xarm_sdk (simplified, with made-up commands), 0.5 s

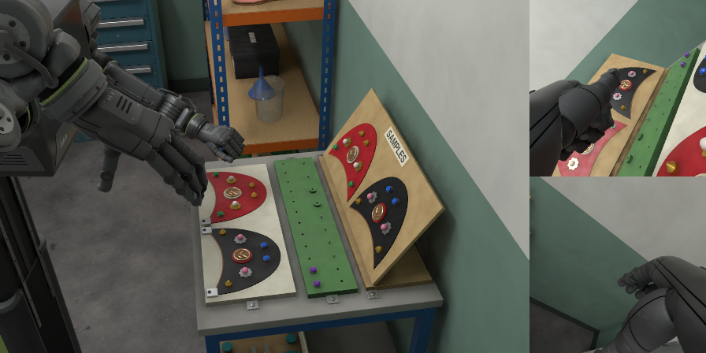R 364 -389 546, 0 0 -100, 100 0 0, 81, tips 13 -10 103, 18 89 104, 3 90 105, -11 90 102, -24 88 86. L 370 273 96, 55 -13 -82, -69 49 -54, 0, tips 48 -83 66, 19 -42 56, 4 -42 58, -10 -40 56, -24 -38 51. Base. Camera 517 -872 923, -5 80 -60, 100 5 -2
right.set_servo_cartesian([364.1, -388.5, 546.1, -179.9, -0.1, 90.1])
right.set_gripper_position(850)
right.move_thumb(12.5, -10.4, 103.3)
right.move_index(17.8, 89.0, 104.3)
right.move_middle(3.3, 89.6, 105.3)
right.move_ring(-10.5, 89.9, 102.2)
right.move_little(-23.7, 87.8, 85.8)
left.set_servo_cartesian([369.9, 273.2, 96.0, -146.8, 10.2, -118.7])
left.set_gripper_position(0)
left.move_thumb(48.2, -83.0, 65.8)
left.move_index(18.8, -42.0, 56.5)
left.move_middle(4.1, -41.8, 58.4)
left.move_ring(-10.1, -39.5, 55.9)
left.move_little(-24.3, -38.0, 50.6)
base.move(0.0, 0.0, 0.0)

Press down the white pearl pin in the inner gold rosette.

right.set_servo_cartesian([364.1, -388.5, 546.0, -179.9, -0.2, 90.1])
left.set_servo_cartesian([377.5, 237.7, 63.4, -146.8, 10.1, -119.9])
left.set_gripper_position(1)
left.move_thumb(46.1, -83.9, 65.4)
left.move_index(18.9, -42.7, 51.4)
left.move_middle(4.1, -42.8, 51.5)
left.move_ring(-10.1, -39.6, 50.7)
left.move_little(-24.3, -38.1, 48.2)
base.move(0.0, 0.1, 0.0)
